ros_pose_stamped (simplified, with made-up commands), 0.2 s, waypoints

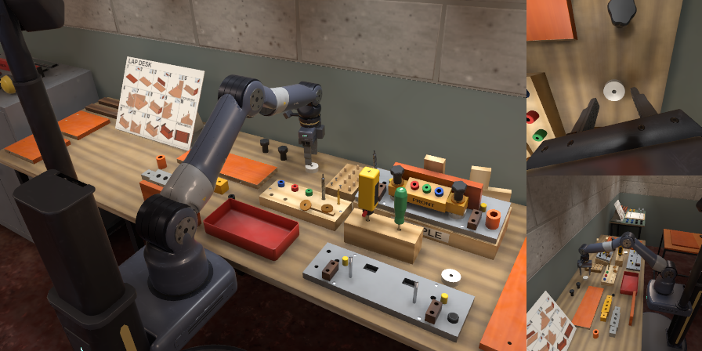R 689 -3 54, 0 -1 -100, 96 26 -1, 60. Base. Camera -488 -740 899, 65 53 -55, 58 -81 -9
pose: {position: {x: 0.6894, y: -0.0034, z: 0.0542}, orientation: {x: 0.606, y: 0.795, z: -0.004, w: 0.000}}
gripper: {position: 0.0598}
base: {forward: 0.0000, left: 0.0000, turn_left: 0.000}

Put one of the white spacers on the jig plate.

pose: {position: {x: 0.6892, y: -0.0040, z: 0.0501}, orientation: {x: 0.600, y: 0.800, z: -0.004, w: 0.004}}
